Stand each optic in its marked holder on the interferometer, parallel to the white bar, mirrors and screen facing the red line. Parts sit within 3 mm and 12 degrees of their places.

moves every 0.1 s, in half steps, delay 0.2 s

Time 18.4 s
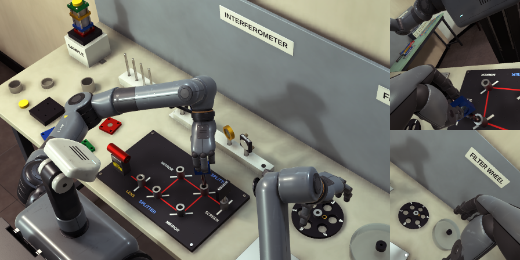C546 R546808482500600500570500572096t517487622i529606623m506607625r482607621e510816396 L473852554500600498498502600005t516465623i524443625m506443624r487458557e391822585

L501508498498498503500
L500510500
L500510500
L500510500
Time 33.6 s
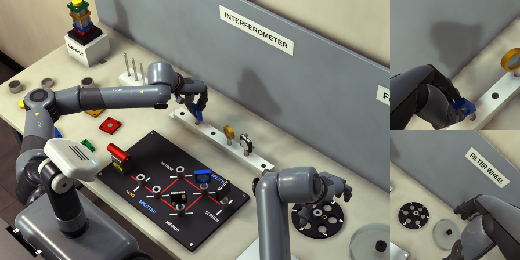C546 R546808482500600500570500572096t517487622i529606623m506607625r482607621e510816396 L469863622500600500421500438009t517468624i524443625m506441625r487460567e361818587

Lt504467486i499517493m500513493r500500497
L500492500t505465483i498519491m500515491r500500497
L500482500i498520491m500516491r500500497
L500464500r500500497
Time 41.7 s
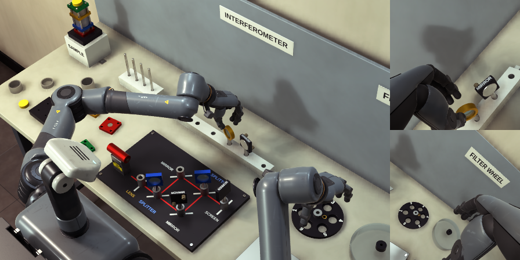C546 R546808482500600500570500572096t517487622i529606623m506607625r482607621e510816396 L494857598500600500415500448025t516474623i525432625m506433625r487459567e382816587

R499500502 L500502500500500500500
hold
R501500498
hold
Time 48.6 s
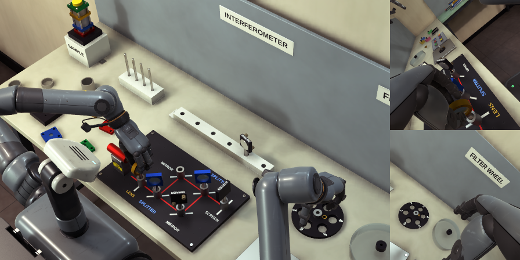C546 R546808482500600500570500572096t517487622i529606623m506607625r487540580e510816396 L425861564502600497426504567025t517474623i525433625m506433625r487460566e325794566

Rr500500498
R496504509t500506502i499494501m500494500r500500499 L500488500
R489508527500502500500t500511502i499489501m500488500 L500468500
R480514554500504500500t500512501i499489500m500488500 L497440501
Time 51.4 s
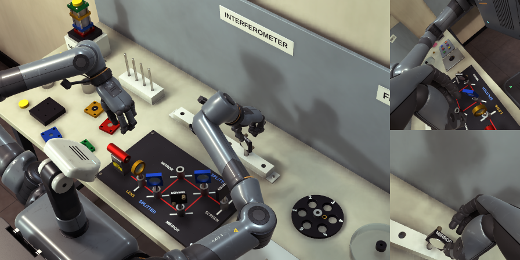C546 R509855585500600500581500559025t517526624i525567624m506567624r487540567e508825482 L418825571500600500426500567025t517474623i525433625m506433625r487460567e321787559

R501510498t500506499i500497500m500496500
R502522501t500506499
R502530501t500505500i500497500m500495500
R500528500t500503500i500497500m500495500
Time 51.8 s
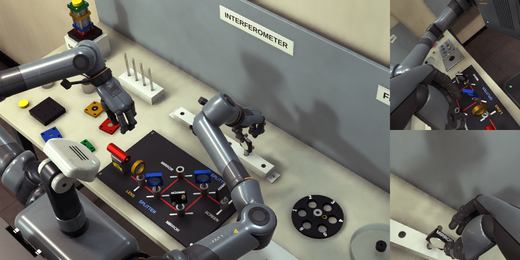C546 R510856585500600500581500559020t517528623i525566624m506565624r487540567e508826482 L418825571500600500426500567025t517474623i525433625m506433625r487460567e321787559

R498524499t500503500i500497500m500495500
R500516500t500504500i500496500m500495500
R500508500t500499500i500496500m500499500
Ri500496500m500501500
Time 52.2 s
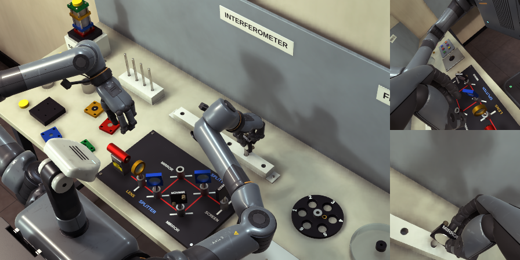C546 R510862585500600500581500559012t517532623i525562624m506560625r487540567e508829482 L418825571500600500426500567025t517474623i525433625m506433625r487460567e321787559

R500502500t501508498i500498499m500496498
Rt503523492i499493497m500489495r500500498
R501492498t504533485i499487494m500484492r500500497
R501480498t504534484i499484493m500483491r500500497
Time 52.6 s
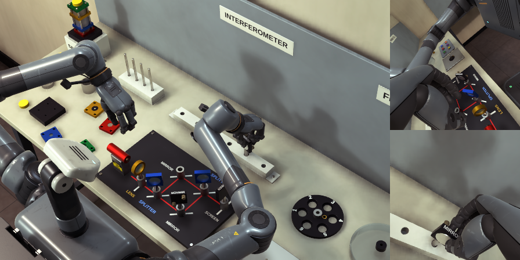C546 R510863585500600500581500559010t517533623i525559624m506559624r487540567e508829482 L418825571500600500426500567025t517474623i525433625m506433625r487460567e321787559

R500462500r500500497
R496450499500498500500t505532485r500500497e502474504
R480446494500486500500r500500497e509472494
R460448488500472500500r500500497
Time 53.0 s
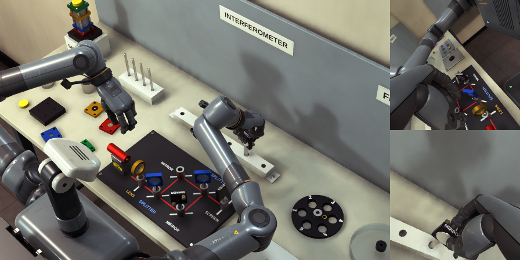C546 R510857585500600500581500559007t516535623i525559624m506558624r487540562e508828482 L418825571500600500426500567025t517474623i525433625m506433625r487460567e321787559

R432454478501456498500
R410464473503446499500r500501497
R398476469502444501500
R393484469500444500500
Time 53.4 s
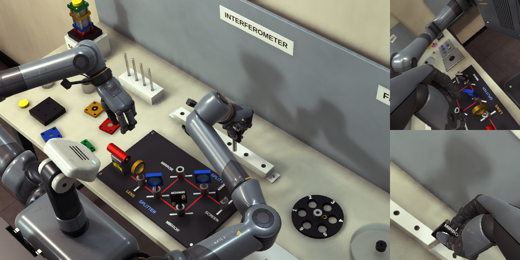C546 R499847582501600501564499577007t517535623i525559624m506558624r487540559e510823479 L418825571500600500426500567025t517474623i525433625m506433625r487460567e321787559

R393492469500444500500r500501499e506502492
R393502469500444500500e504508491
R402510470502448501500e499512497
R416518474502456501500
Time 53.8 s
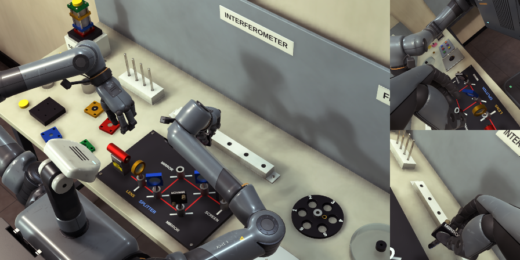C546 R476845576501600502527498596007t517535623i525559624m506558624r487542557e512825476 L418825571500600500426500567025t517474623i525433625m506433625r487460567e321788559

R442524482499470502500
R467522492499486502500
R485516497
R494508498
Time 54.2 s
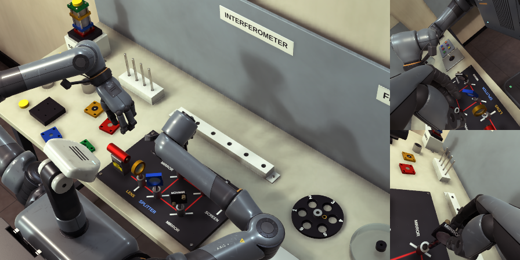C546 R460848572501600502499498600007t517535623i525559624m506558624r487542557e512828476 L418825571500600500426500567025t517474623i525433625m506433625r487460567e321788559

hold
R500500500500498500500
hold
hold
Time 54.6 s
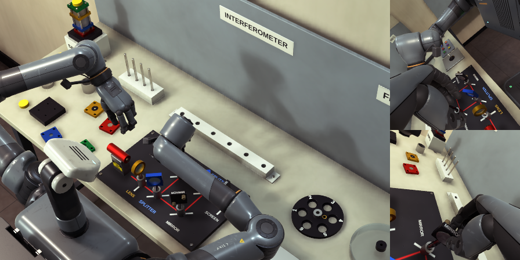C546 R459850571500600502498498600007t517535623i525559624m506558624r487542557e512829476 L418825571500600500426500567025t517474623i525433625m506433625r487460567e321788559

R501500498
R503502499502494501500
R504506501503488502500
R503508499
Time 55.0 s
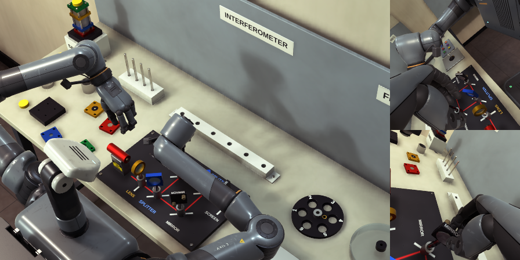C546 R459851571500600502497498600007t517535623i525559624m506558624r487542557e512829476 L418825571500600500426500567025t517474623i525433625m506433625r487460567e321788559

R500510500
R500510500
R498510499
R498510499
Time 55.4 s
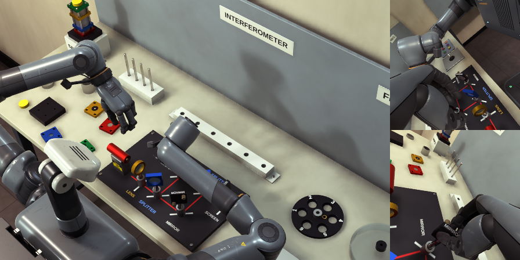C546 R459853572499600504492496600007t517535623i525559624m506558624r487542557e512831474 L418825571500600500426500567025t517474623i525433625m506433625r487460567e321788559

R500510500500498500500
R500510500
R500510500
R500510500
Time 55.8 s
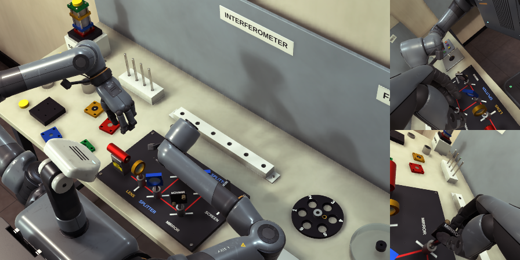C546 R459855572499600504492496600007t517535623i525559624m506558624r487542557e512832474 L418825571500600500426500567025t517474623i525433625m506433625r487460567e321788559

R501512498
R499512497
R498510499
R500510500
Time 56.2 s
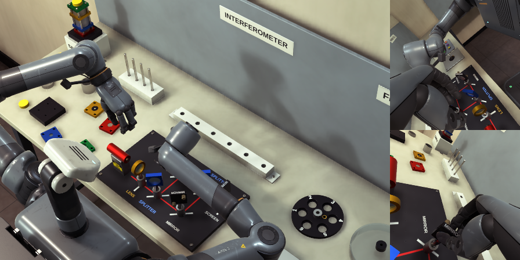C546 R460858572500600504492496600007t517535623i525559624m506558624r487542557e512833473 L418825571500600500426500567025t517474623i525433625m506433625r487460567e321788559

R500510500t502520492i499490496m500489495
R500506500t500503499i500498499m500498499
Rt500499500i500501500m500501500
R500500500t500499500i500501500m500501500
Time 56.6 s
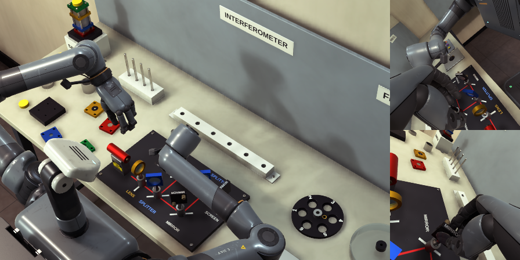C546 R459860572499600504492496600008t517535623i525560624m506558624r487542557e512834473 L418825571500600500426500567025t517474623i525433625m506433625r487460567e321788559

Rt500499500i500502500m500502500
Rt500498500i500502500m500502500
Rt500493500i501507500m500507500r500499503
R500498500r500499505
R500492500t500496500i500503500r500498506
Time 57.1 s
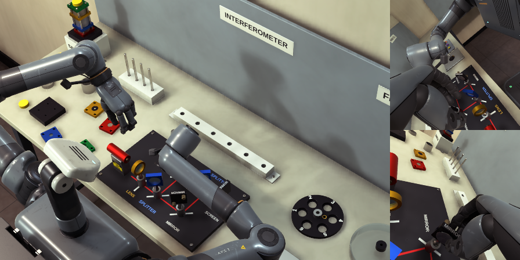C546 R459860572499600504492496600014t516531623i525563624m506562625r487542557e512835473 L418825571500600500426500567025t517474623i525433625m506433625r487460567e321788559

R501480498r500499506
R501468498r500500505
R498456499t500495501i500505501m500505500
R498444496t500490501i501510501m500510500
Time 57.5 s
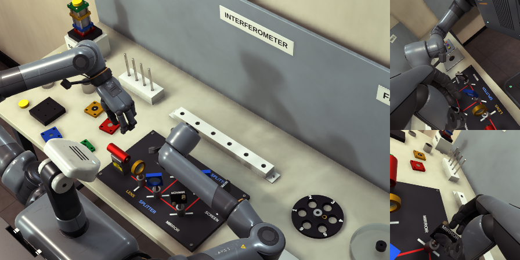C546 R460857572499600504492496600025t516526623i525567624m506567625r487540564e512834473 L418825571500600500426500567025t517474623i525433625m506433625r487460567e321788559

R494430491t500487500i501512500m500512500
R491422482
R485424473e504456505
R482436466
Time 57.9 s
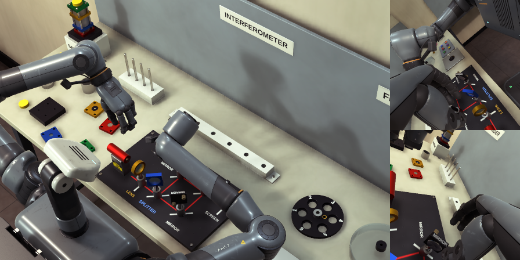C546 R459844570499600504492496600046t516515624i526578625m506578625r487541566e512828475 L418825571500600500426500567025t517474623i525433625m506433625r487460567e321788559

R482454466i500501500m500501500
R488476478
R495490489498500499500
hold
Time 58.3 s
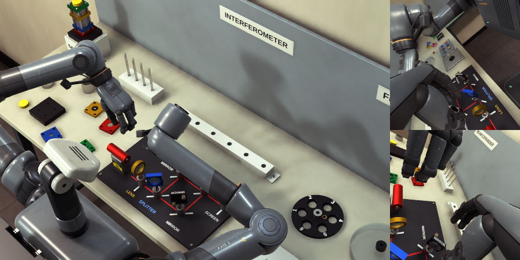C546 R455832564499600504492496600052t516512623i527581624m506581625r487541566e513821475 L418824571500600500426500567025t517474623i525433625m506433625r487460567e321788559

hold
hold
hold
hold
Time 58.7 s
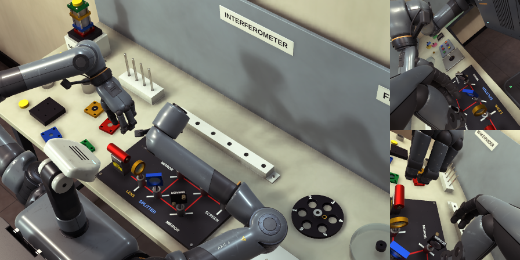C546 R454831563500600503492497600052t516512623i527581624m506581625r487541566e513820475 L418825571500600500426500567025t517474623i525433625m506433625r487460567e321788559

hold
hold
hold
hold
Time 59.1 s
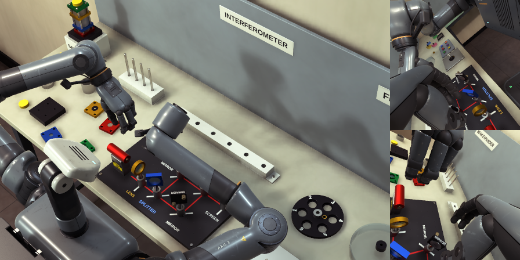C546 R454831563500600503492497600052t516512623i527581624m506581625r487541566e513820475 L418825571500600500426500567025t517474623i525433625m506433625r487460567e321788559

hold
hold
hold
hold
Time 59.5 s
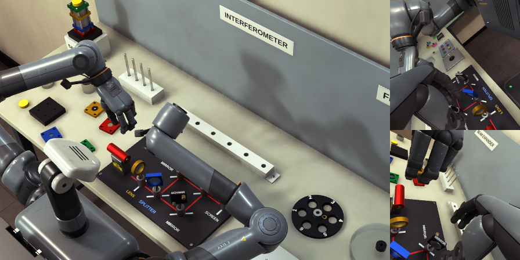C546 R454831563500600503492497600052t516512623i527581624m506581625r487541566e513820475 L418825571500600500426500567025t517474623i525433625m506433625r487460567e321788559

done
